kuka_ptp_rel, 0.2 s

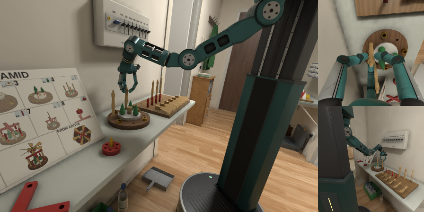R joints 29 48 59 -32 -82 -127, 557 -329 906, 0 0 -100, -10 99 0, 19, tips 0 -18 152, 16 9 152, -15 9 152. Torso joints 667. Base. Camera 736 501 1112, -40 -86 -32, -92 39 9

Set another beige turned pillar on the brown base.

PTP_REL {A1 0.01, A2 0.06, A3 0.32, A4 0.03, A5 -0.31, A6 -0.21}
GRIP(41.8)
SET_thumb({thumb_x 0.0, thumb_y -8.1, thumb_z 1.0})
SET_index({index_x 6.5, index_y 3.9, index_z 1.0})
SET_middle({middle_x -6.4, middle_y 3.2, middle_z 0.1})
